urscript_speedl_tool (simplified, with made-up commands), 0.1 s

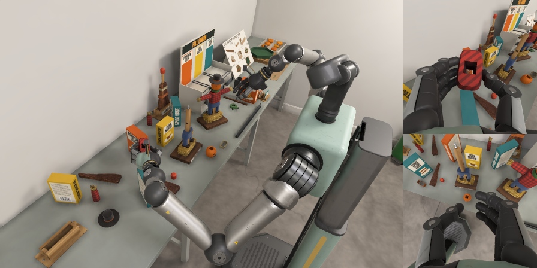R 229 712 1178, -61 79 5, 14 5 99, 22, tips 0 -21 145, 23 19 146, 0 19 146, -23 19 146. L -183 794 849, -30 28 91, 95 6 30, 38, tips 0 28 144, 23 -28 147, 0 -28 147, -23 -27 146. Base. Camera 1095, 4 63 77, 100 -6 0

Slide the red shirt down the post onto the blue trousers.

right: speedl(in_tool([0.000, 0.000, 0.000, 0.00, 0.00, 0.00]), a=5)
right: rq_move(209)
right: set_thumb([0.000, 0.000, 0.000])
right: set_index([0.000, 0.000, 0.000])
right: set_middle([0.000, 0.000, 0.000])
right: set_ring([0.000, 0.000, 0.000])
left: speedl(in_tool([0.169, 0.055, 0.201, -0.74, -0.10, 0.47]), a=5)
left: rq_move(207)
left: set_thumb([0.000, 0.000, 0.000])
left: set_index([0.000, 0.000, 0.000])
left: set_middle([0.000, 0.000, 0.000])
left: set_ring([0.000, 0.000, 0.000])
set_base([0.000, 0.000, 0.00])
